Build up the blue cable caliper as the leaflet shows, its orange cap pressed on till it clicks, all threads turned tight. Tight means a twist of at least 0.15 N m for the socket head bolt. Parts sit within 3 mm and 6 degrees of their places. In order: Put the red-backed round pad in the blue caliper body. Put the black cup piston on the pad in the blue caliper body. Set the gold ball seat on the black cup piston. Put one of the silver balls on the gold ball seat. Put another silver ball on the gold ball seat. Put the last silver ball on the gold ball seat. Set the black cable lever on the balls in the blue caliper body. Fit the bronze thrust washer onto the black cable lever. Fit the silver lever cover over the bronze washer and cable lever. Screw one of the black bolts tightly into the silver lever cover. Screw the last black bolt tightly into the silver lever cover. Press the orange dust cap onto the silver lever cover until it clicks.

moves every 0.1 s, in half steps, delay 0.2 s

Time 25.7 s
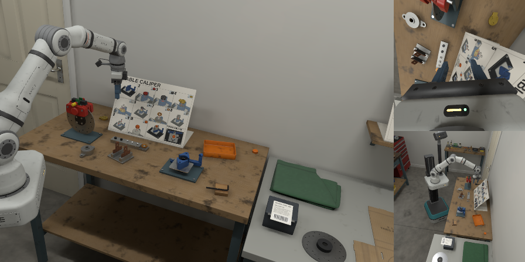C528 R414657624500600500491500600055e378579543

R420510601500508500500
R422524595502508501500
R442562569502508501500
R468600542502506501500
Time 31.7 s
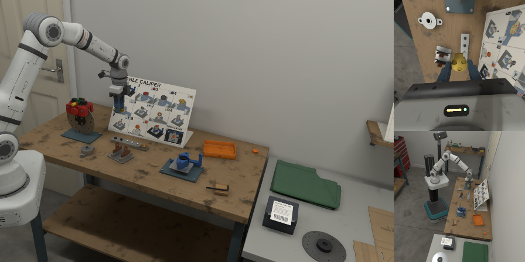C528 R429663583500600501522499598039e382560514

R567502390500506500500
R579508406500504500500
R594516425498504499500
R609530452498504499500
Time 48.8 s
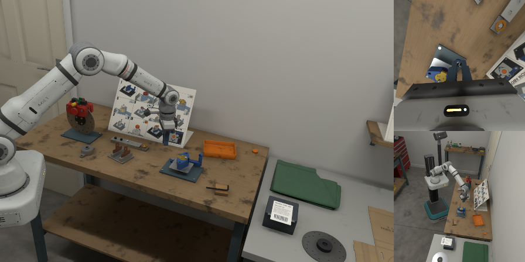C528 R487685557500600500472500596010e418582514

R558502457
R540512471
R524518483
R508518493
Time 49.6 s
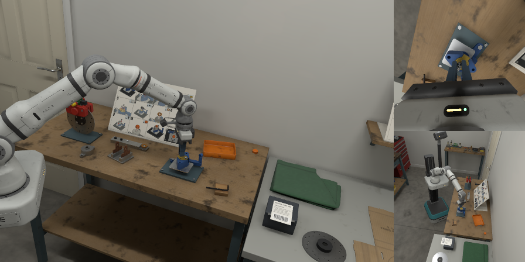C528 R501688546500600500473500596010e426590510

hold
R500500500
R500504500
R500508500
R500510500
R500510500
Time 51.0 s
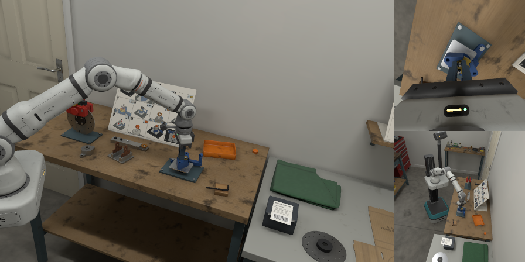C528 R502693547500600500473500596010e428592510

hold
hold
hold
R497486501
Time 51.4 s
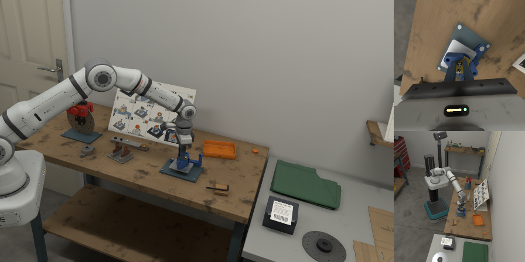C528 R502693547500600500473500596016e428592510

R493472505
R472470520500496500500
R449478535500490500500
R426486552500484500500
R412488563500476500500
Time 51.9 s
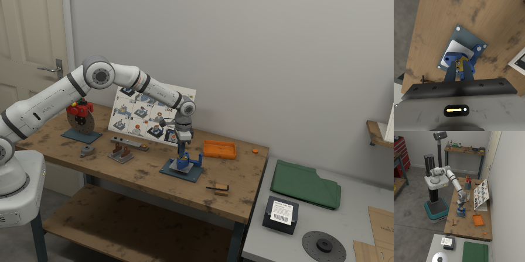C528 R498688549500600500471500596016e423587511

R405492568500470500500
R402496569502468501500
R403498567502466501500
R403500567499464502500
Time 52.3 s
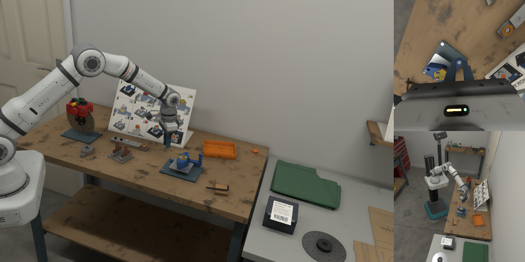C528 R479686563501600500454501589016e412580518

R403504567499462502500
R403512567500464500500
R407520565502466501500
R410530562502470501500
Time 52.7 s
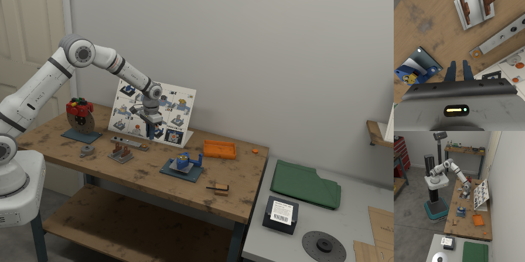C528 R459687577500600500432500573016e402576525

R422534557500476500500
R434534547500482500500
R451530534500488500500
R467528521
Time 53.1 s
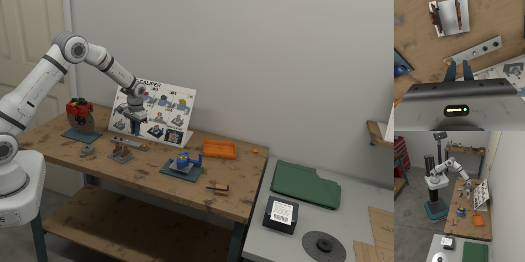C528 R441693590501600500419501558016e396578532

R483524512502498501500
R493518505
R497510501
hold
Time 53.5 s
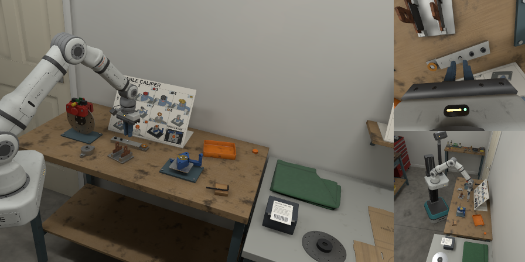C528 R435699594500600500416500555016e395581536

hold
hold
R500510500
R500522500
R500526500
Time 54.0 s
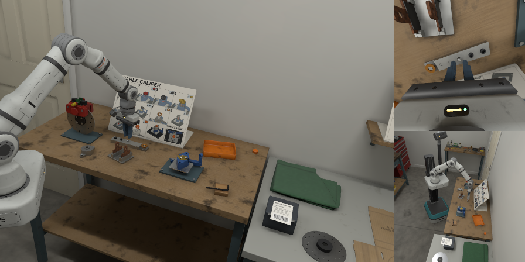C528 R434700594500600500416500555016e395581536

R500522500
R500518500
R500512500
hold
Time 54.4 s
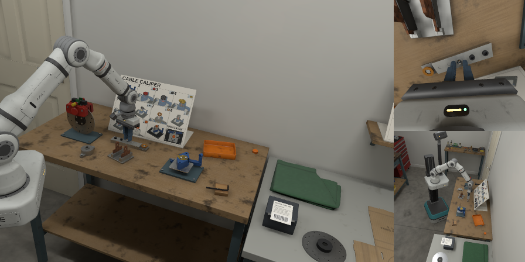C528 R434705594500600500416500555016e396584538

hold
hold
R500500500500500500484
hold
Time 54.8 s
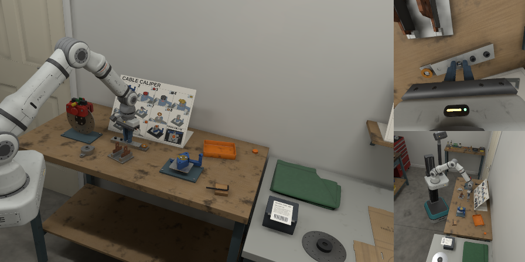C528 R434706594500600500416500555016e396584538

hold
hold
R500492500
R503478499
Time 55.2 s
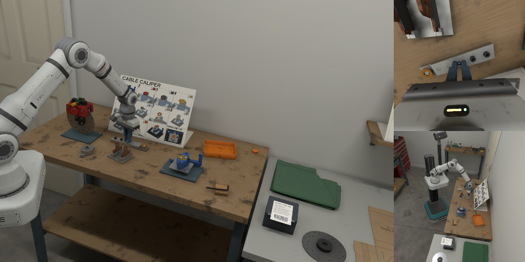C528 R434706594500600500416500555010e396584538

R513464491500498500500
R533454479500494500500
R555446467500486500500
R574438457500478500500
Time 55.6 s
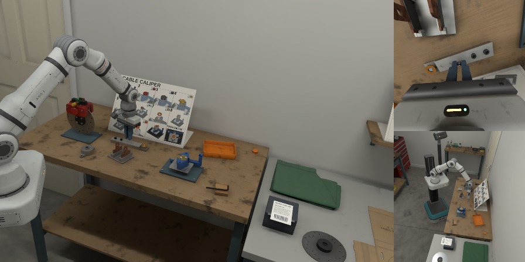C528 R438699592500600500415500553010e396581535

R585442447498470499500
R592450443498466499500
R597466442500464500500
R601482439500462500500
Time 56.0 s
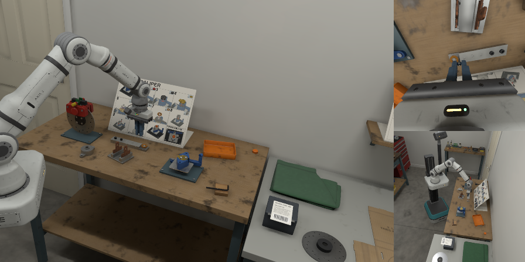C528 R455687582500600500406500534010e402577526

R603494438500460500500
R603498438498460499500
R601498437498462499500
R601496437501466498500
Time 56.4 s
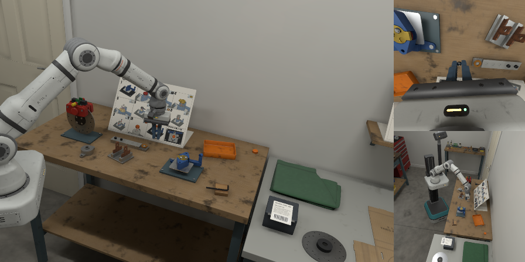C528 R477685569499600500400499507010e413581520

R594494442501472498500
R583494450500478500500
R565502461498484499500
R546514472
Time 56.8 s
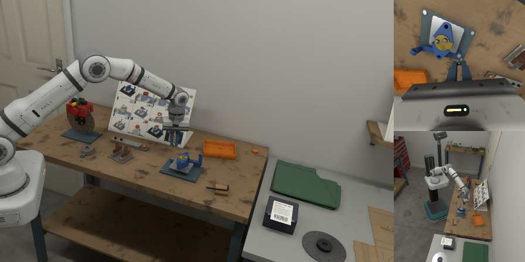C528 R496684556499600500401499485010e423589514

R526518484
R510518494
R503514499
hold
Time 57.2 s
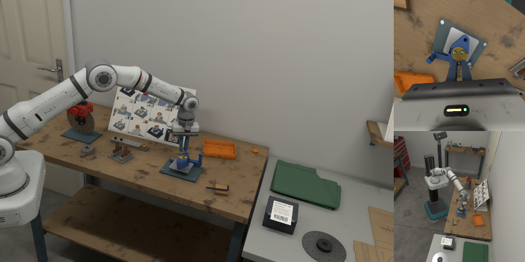C528 R503687552500600500402500482010e427594513

R500500500
hold
R498498499500498500500
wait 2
R500502500
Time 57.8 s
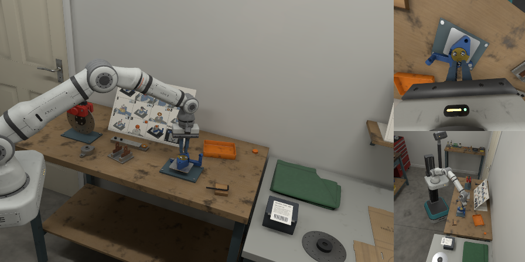C528 R503688552500600500402500481010e428594513

R500506500
R497508501
R497508501
R497510501
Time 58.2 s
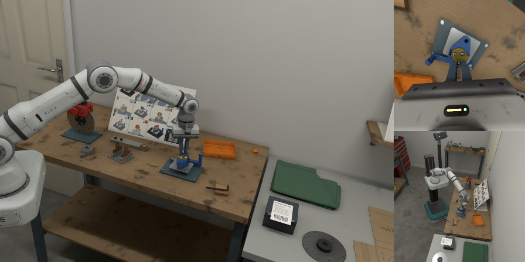C528 R503689552500600500402500481010e428594513

R498512499
R500512500
R500508500
R500506500
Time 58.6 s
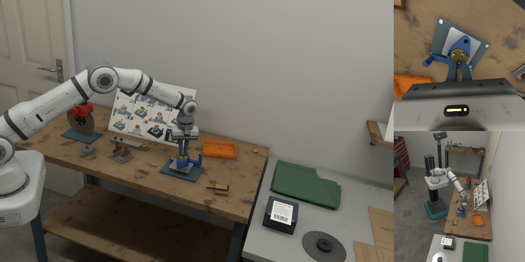C528 R503691552500600500402500481010e428595513

R498504499
R498504499500500500510
R500502500500500500506
R500500500
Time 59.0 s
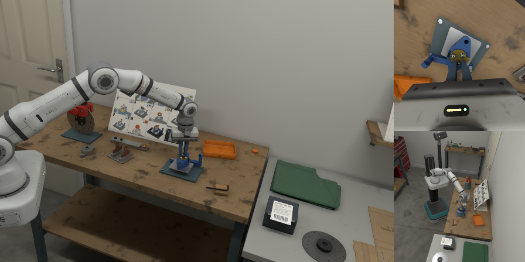C528 R503693552500600500402500481014e428596513

hold
hold
hold
hold
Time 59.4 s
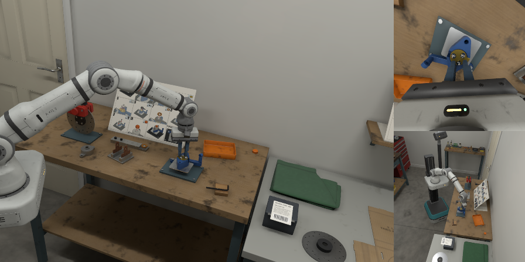C528 R503693552500600500402500481016e428596513

hold
R497484501
R493470505500500500512
R473462518500496500500
R450464533500492500500
R425462551500484500500
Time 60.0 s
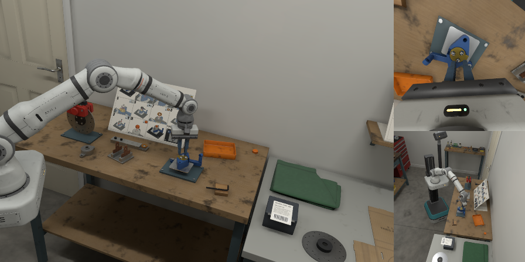C528 R501688554500600500402500480022e426592514

R410460562500478500500
R403460567502474501500
R401464566502472501500
R401466566500468500500
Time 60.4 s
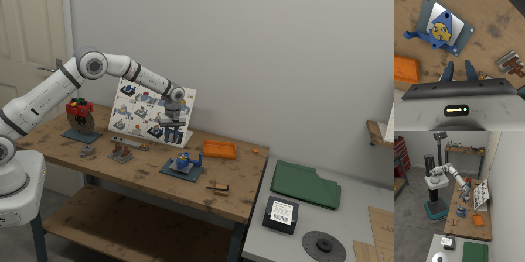C528 R483680566500600500406500466028e415582518

R400468568500466500500
R400474568500464500500
R400482568499462502500
R398490569499460502500
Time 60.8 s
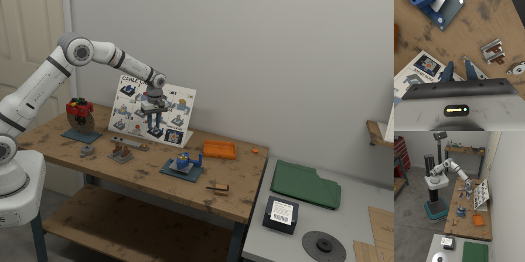C528 R462673581501600500417501444028e402575522

R397496571502460501500
R398498569502460501500
R398498569500458500500
R397500571500458500500
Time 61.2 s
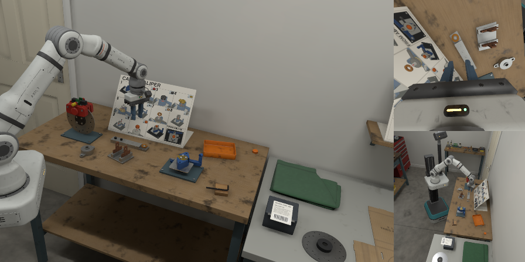C528 R440672596500600500437500422028e392572528

R397500571502458501500
R398500569501458503500
R399500567499458502500
R398500569500460500500
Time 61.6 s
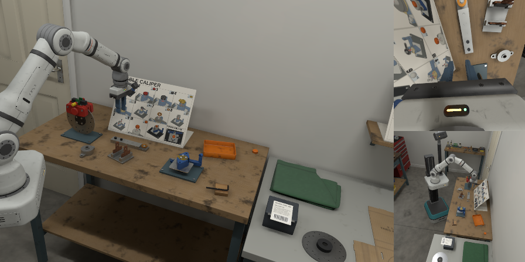C528 R418672611500600500465500406028e382574536

R398500569502460501500
R398500569502462501500
R398506569500464500500
R401520566500466500500
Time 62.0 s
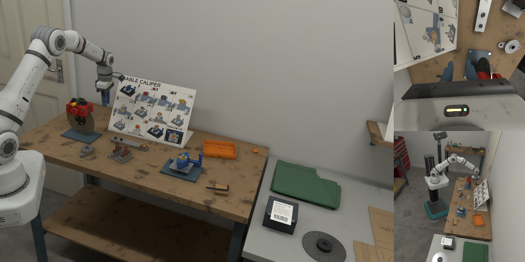C528 R397672626500600500494500400028e372578544

R406538562500468500500
R417562557502470501500
R427580551502472501500
R442582540502478501500
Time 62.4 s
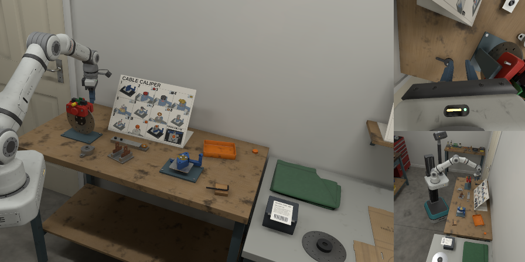C528 R377680639501600500518500402028e364588554

R453572530500484500500
R467556521500490500500
R477546515502494501500
R489532508
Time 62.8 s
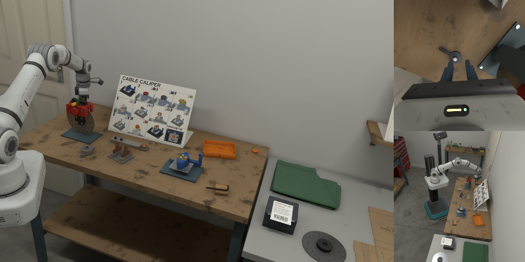C528 R367695646501600499530499405028e359600562

R496522503
hold
hold
hold
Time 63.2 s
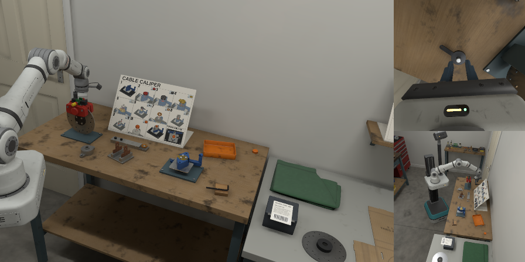C528 R365701648500600500532500405028e358604563

hold
R500514500
R499526502500502500500
R497530501
R497526501
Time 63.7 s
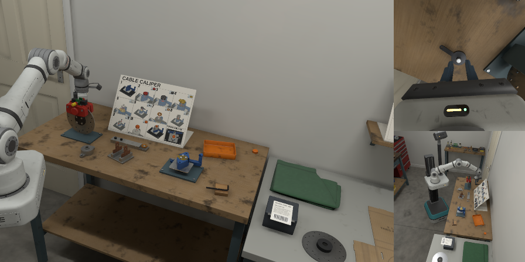C528 R365702647500600500531500405028e358605564

R500520500
R500514500
hold
hold
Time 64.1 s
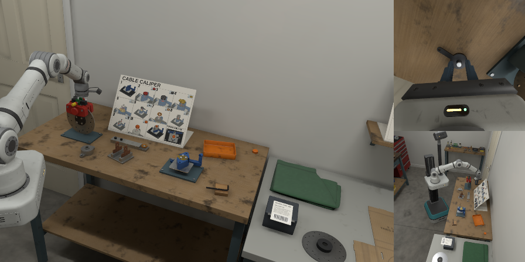C528 R365707648500600500531500405028e358608565

hold
R500500500500500500472
hold
hold
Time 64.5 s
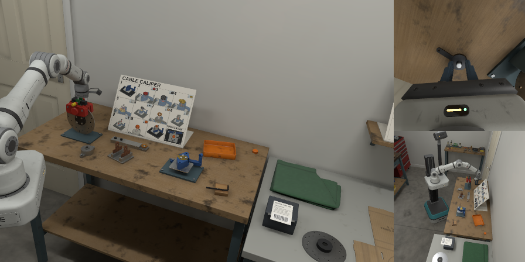C528 R365708648500600500531500405028e358608565

hold
hold
hold
R501490498
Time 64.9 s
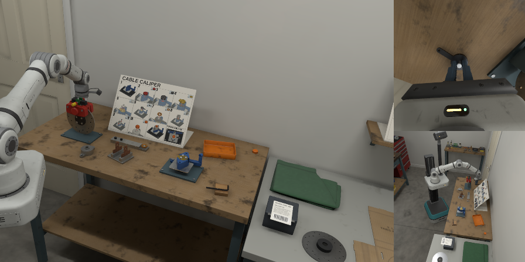C528 R365708648500600500531500405013e358608565

R501474498
R502452501500502500500
R500430500500506500500
R500406500500510500500
R500384500500514500500
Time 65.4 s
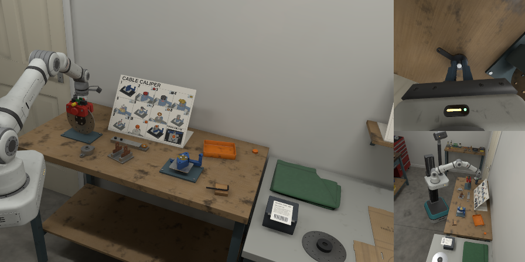C528 R365701648500600500530500405013e358603563

R500370500500518500500
R500368500500520500500
R501368498498522499500
R505368496498522499500
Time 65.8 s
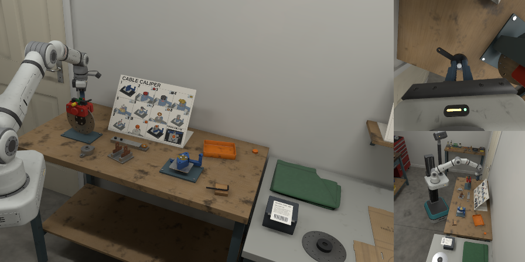C528 R365676648500600501519501402013e358593558

R525386481500524500500
R559416458499526502500
R589450440499526502500
R602478431500526500500
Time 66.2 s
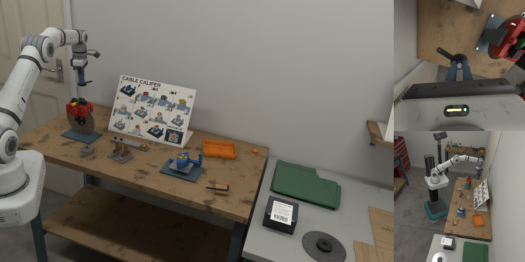C528 R368651645500600500501500400013e360584552

R605494426500528500500
R608498425500530500500
R608500425498530499500
R608500425498530499500
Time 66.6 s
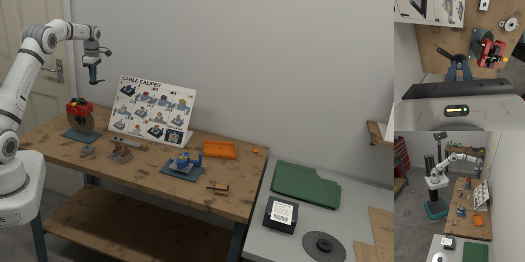C528 R390647630499600500481500402013e369573540

R607498426501530498500
R608498425501530498500
R606498424498530499500
R608498425498530499500
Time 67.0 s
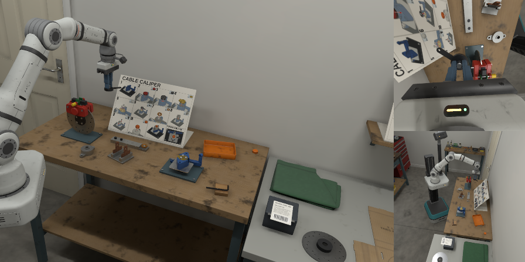C528 R413647614500600501460501408013e378567530

R608500425500530500500
R608498425500530500500
R605498426498530499500
R605500426498530499500
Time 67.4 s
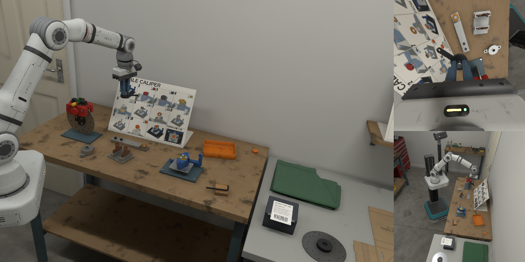C528 R435647597499600501440500420013e387566522

R605508426500528500500
R605518426501526498500
R603536429499526497500
R597552433498526499500
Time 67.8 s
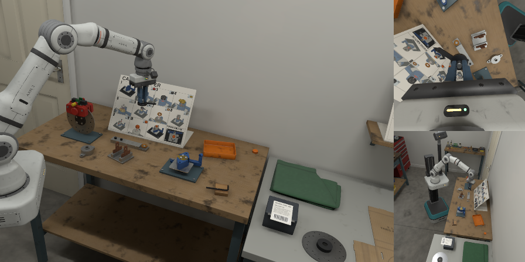C528 R458648581499600500425500434013e397568517

R592564434500524500500
R591568436500522500500
R588568437500520500500
R590570438499520497500
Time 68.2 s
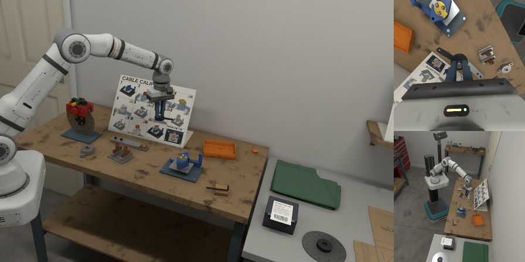C528 R478660567499600500414500449013e409575514

R582566441499516497500
R571558449501512498500
R553550462500510500500
R536544473
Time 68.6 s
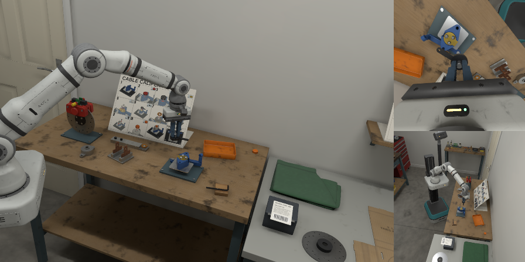C528 R496674554500600500408500461013e422585511

R521536486
R509524496
R501514498
hold
